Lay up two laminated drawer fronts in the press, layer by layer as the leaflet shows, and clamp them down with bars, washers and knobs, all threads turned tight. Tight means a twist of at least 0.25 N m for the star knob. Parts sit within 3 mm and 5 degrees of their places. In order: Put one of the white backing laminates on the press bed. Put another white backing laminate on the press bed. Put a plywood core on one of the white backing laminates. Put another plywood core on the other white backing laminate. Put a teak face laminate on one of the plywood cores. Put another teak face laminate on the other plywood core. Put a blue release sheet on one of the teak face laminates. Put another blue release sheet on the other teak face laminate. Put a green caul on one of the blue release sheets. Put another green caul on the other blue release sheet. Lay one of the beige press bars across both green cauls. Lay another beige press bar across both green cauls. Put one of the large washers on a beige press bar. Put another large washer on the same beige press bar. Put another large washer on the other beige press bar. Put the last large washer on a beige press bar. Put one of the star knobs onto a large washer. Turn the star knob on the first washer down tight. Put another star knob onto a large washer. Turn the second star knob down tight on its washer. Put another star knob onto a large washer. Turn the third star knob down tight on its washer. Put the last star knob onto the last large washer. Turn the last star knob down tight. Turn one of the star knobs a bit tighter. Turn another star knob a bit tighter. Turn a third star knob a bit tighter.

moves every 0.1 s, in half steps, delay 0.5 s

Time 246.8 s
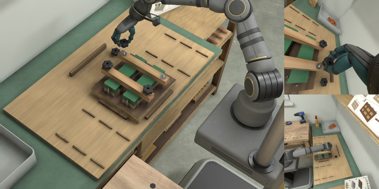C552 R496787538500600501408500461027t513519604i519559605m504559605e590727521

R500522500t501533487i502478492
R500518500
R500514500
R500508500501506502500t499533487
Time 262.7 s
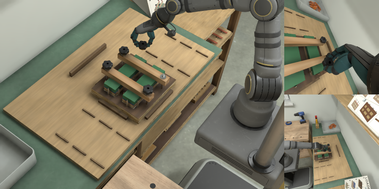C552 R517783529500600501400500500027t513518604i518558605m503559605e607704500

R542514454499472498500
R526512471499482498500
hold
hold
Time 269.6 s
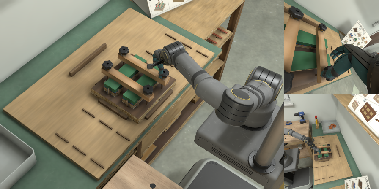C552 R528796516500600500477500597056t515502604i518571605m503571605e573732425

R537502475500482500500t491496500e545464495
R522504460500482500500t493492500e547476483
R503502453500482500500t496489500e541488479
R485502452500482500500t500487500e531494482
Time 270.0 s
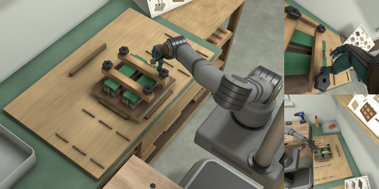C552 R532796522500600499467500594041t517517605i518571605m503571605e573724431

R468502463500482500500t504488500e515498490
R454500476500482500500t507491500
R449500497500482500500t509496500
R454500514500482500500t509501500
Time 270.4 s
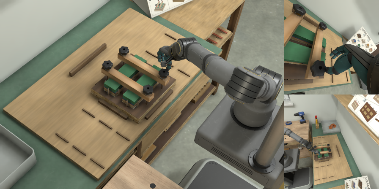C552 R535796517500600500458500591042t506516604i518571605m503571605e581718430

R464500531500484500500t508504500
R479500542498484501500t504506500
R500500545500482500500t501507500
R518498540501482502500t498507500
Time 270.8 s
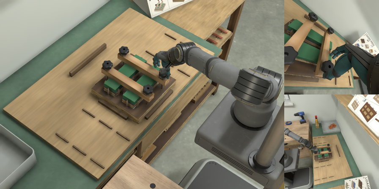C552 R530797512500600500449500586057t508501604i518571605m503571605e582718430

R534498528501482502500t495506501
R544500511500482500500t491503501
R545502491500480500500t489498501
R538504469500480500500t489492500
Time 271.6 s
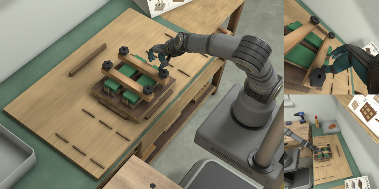C552 R531796520499600500433500574039t513519604i518571605m503571605e586704450

R455502478500482500500t508496501e488500511
R451500496498482501500t509500501
R456500515498484501500t508504501
R466500531498484501500t505507501
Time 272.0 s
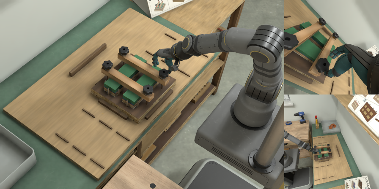C552 R532797513500600500426500568052t505506603i518571605m503571605e594701452

R485500541500482500500t502510501
R502498544500482500500t498511500
R522498538501482502500t495510500
R536498527501482502500t492506500
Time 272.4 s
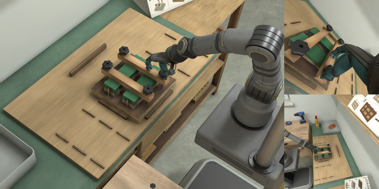C552 R525797511500600500420500560060t514498604i518571605m503571605e591700455

R546500506501480502500t491500500
R546500486500480500500t489493500
R538502465500480500500t489488500
R523502453500480500500t494484501
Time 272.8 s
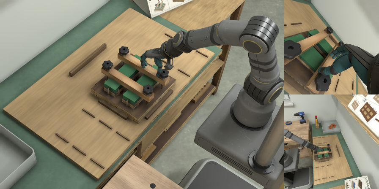C552 R524797517500600499414500552043t523515604i518571605m503571605e590700463

R501502448500482500500t499485501
R482502451500482500500t504488501
R468502463499482498500t507493500
R457500477500482500500t510499501
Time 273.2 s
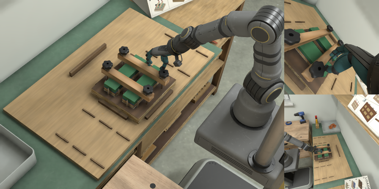C552 R530797517500600500410500544039t509518603i518571605m503571605e599697471

R453500497498482501500t510504501
R456500515498482501500t507508501
R469500531500482500500t503511500
R487500540500482500500t498512500
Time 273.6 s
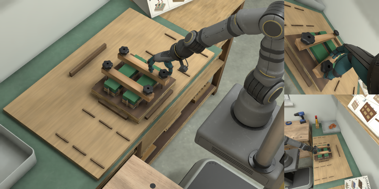C552 R529797509500600500406500534059t505499603i518571605m503571605e602696472

R508500543500482500500t495511500
R526502538500482500500
R541502524500482500500t491500500
R549504504500482500500t489493501
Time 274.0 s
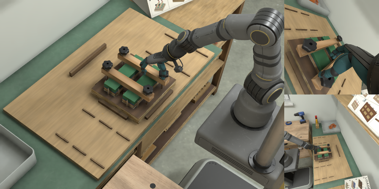C552 R522797509500600499403500525057t521501604i518571605m503571605e592699466

R547504483500480500500t490488501
R538504465498480501500t494484501
R520502452500482500500t499485500
R502502447500482500500t504489500
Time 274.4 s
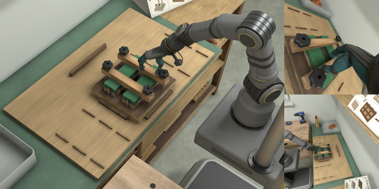C552 R524797515500600500401500516037t518521603i518571605m503571605e588700467

R483500453500482500500t507494501
R468500463498484501500t510499501
R465500466498488501500t510503501
R471502470t508507501
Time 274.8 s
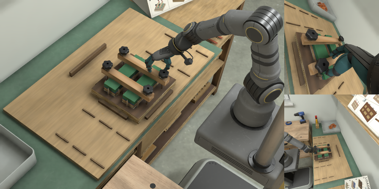C552 R530797511500600500400500504052t503505603i518571605m503571605e595698470

R496500479t503509501
R523500493t500507500
R542500508t498505500
R547500523
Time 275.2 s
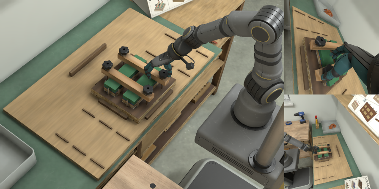C552 R526797504500600500400500496059t514499604i518571605m503571605e595698469

R539500537t498501500
R528500546500494500500e483504502
R515500539502458499500e428518487
R505500524502414499500e385534491
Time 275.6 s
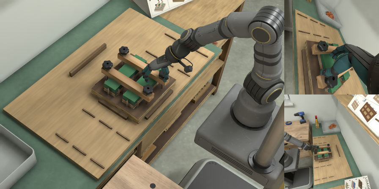C552 R529797503499600500400499495050t514507604i518571605m503571605e598697470

R503502510502378499500e365550503
R502502504499364498500e364566515
R503502501497358499500
R502502499497362499500e392576516
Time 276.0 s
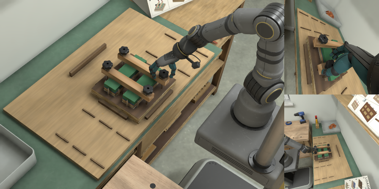C552 R534797509499600500401499490050t513508605i518571605m503571605e597697471

R502502499497398499500
R502500499497442499500
hold
hold
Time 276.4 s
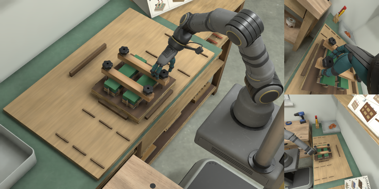C552 R534797510500600501432501427050t513508605i518571605m503571605e576706472

R501500502
hold
Rt500505500i500495500m500495500
hold
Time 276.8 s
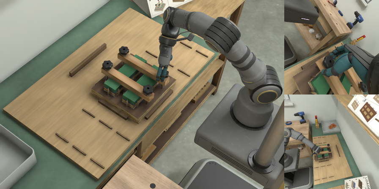C552 R534797510500600500471500404050t513508605i518571605m503571605e567713474

Ri500495500m500495500
Rt500504500i500495500m500495500
Rt500504500i500495500m500495500
Rt499504500i500495500m500495500
Rt499504500i500495500m500495500
Rt500504500i500495500m500499500
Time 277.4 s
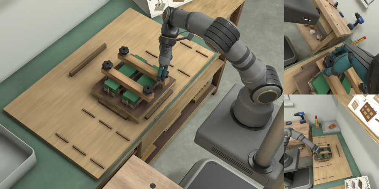C552 R534797510500600500471500404041t513512605i518566605m503566605e567713474

Rt500501500i501500500
Rt501513497i500492498m500495498
Rt502526492i499483495m501489496
Rt503527491i499482494
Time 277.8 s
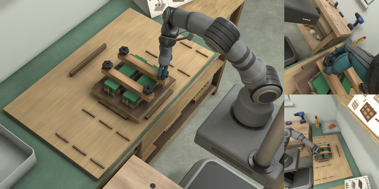C552 R534797510500600500471500404033t513516605i517561605m503562606e567713474

Rt503526491i499481494m501489496
R501496502m500489497
R501496502502518499500
R501496502502556499500
R500496500500592500500t503529489i499479493m501489496
R500496500500616500500t504533487i499477492m501488496
R501496502500624500500t505536484i499475490m501488495
R501496502500628500500
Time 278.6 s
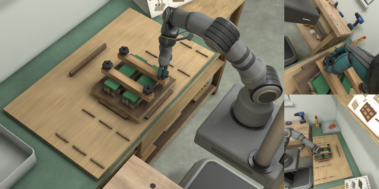C552 R534797510500600500471500404027t513519604i518559605m503559605e567713473

R503496501498610501500
R502496499498572501500m501489496
hold
hold
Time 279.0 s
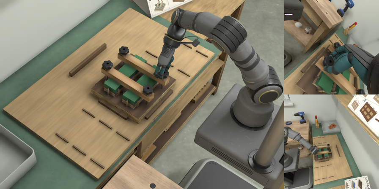C552 R534797510500600500429500430027t512519604i518558605m503558605e575707468

hold
Rt510536484
R501496502500504500500
R498496501500540500500e528492479
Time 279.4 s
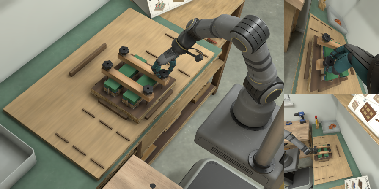C552 R534797510500600500402500479026t509520604i519558605m503558605e586701463

R500496500500582500500e537494441
R500498500502618499500
R500496500502634499500t510536484i498475490e510536360
R500496500503632501500e490566344
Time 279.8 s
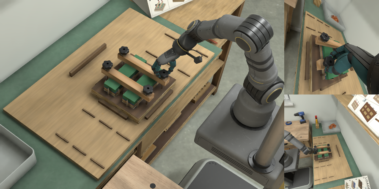C552 R534797510500600500402500481026t509520604i519558605m503558605e586701463

R499494498501622502500
R496494496502614504500t513535484i488476489e456648334
R495494498501614502500t517534484i487476489m501489496
R497496499502620499500e443692383
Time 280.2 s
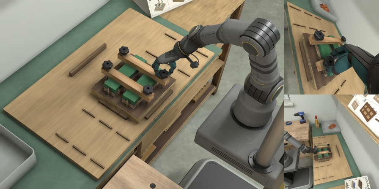C552 R534798510501600499403501525026t510520604i520558605m503558605e590702451

R498496501502630499500t519535483i494474488e444652439
R498496501504638498500e443592489
R496496502503642496500e435534531
R497496504503636496500e431498555
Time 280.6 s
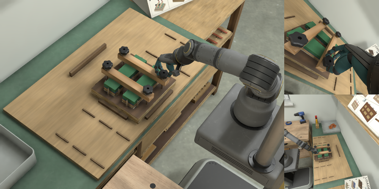C552 R534797510500600499441501580022t505521603i525556605m503557605e584721425

R496494504504598498500e447486551
R496494506504556498500
Ri499472488m501491496
hold
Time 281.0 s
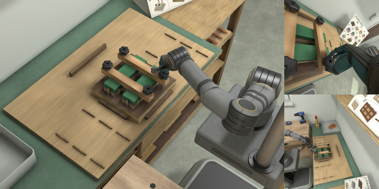C552 R535797509500600498508502600025t511521604i519560605m503557605e575740419

hold
Ri496470487
Rt506519494i496483495m501496499
Rt499500500i501500500m500500501
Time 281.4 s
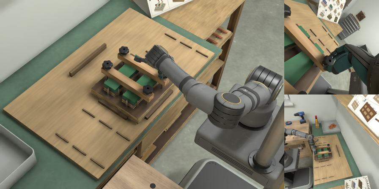C552 R535797509500600500556500583025t513520604i518560605m503556605e569738425

Rt500499500i502501500m500501500
Rt501499500i501501500m500501500
R497498504t502499500i500502500m500502499
Rt502498500i500503500m500502499
R499500503500500500500t501492499i499508499m501508499
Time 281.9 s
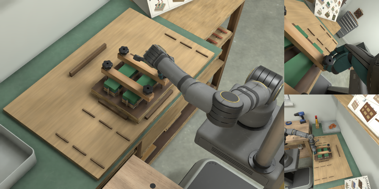C552 R535797509501600500558500582025t514520604i520560606m503556605e569738425

Rt500489499i498509499m501513499
Rt499492500i497506500m501513500
Rt499497500i498501500m501505500
Ri498499500m500499500
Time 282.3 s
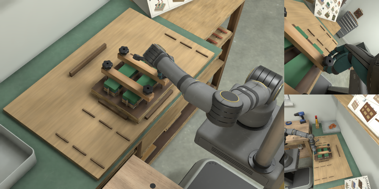C552 R534797509500600500558500581031t513517605i521562606m502560605e568738425

Rm500497500
R502500504500480500500
R502498504498444501500
R501498502498412501500
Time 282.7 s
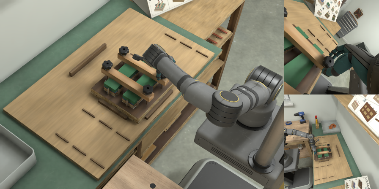C552 R534797510500600500558500581051t514508604i519571605m503572605e568738425

R501498502500392500500
R501500502500386500500
R501500502501384502500
R501500502501384502500
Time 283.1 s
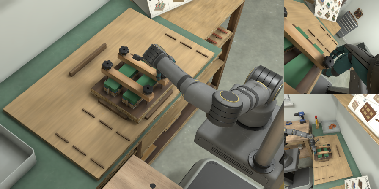C552 R534797510500600500554500584049t513508604i518570605m503570605e570737424

R501500502503384501500
R501500502503404501500
R501502502500438500500
R501502502500472500500
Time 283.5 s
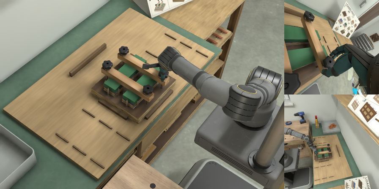C552 R534797510500600499498501600048t513509604i518570605m503570605e583721426

hold
hold
hold
Rt500505500i500495500m500495500
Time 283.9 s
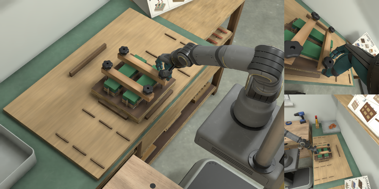C552 R534797510500600500441500580048t513509604i518570605m503570605e596701448

hold
Rt500505500i500495500
Rt500505500i500495500m500496500
Ri500495500m500496500
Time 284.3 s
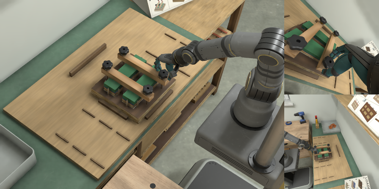C552 R534797510500600500435500576048t513509604i518570605m503570605e597700450

Rt499504500i500495500m500496500
Rt499503500i500501500m500496500
Rt500503500i500501500m500501500
Rt500503500
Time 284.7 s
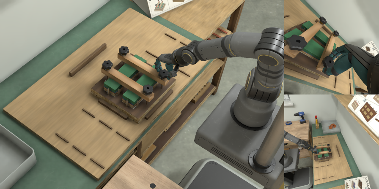C552 R534797510500600500435500576038t513514604i518564605m503565605e597700450

Rt500505500i500496500m500498500
Rt502518495i500486497m500492498
Rt503531488i499477493m500487496
R499500503500522500500t504535484i499476491m500486495
R499500503500560500500t504535484i499475491m501485495
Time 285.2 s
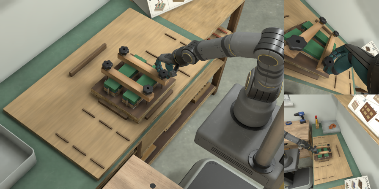C552 R534797510500600500435500576031t513519604i518562605m503563605e597700450

R499500503500596500500
R501500502500616500500t506535484
R501502502500604500500m500485495
R504502503500568500500t513535484
hold
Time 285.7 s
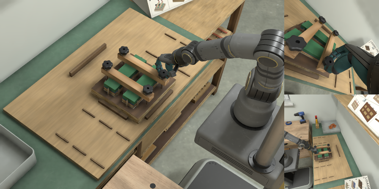C552 R534797510500600500443500582027t511520604i518560605m503561605e594703444

Rt517535484
hold
hold
R504500503499536498500t518535483
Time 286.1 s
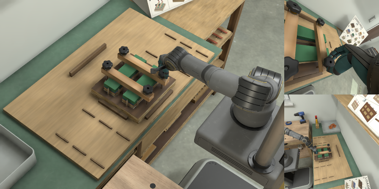C552 R534797510500600500496500600025t504522603i520558605m504560605e581724424

R503500501499564498500
R503500501500564500500t519535483i496477491
R501500502500540500500
R503500501t524535483i496476491
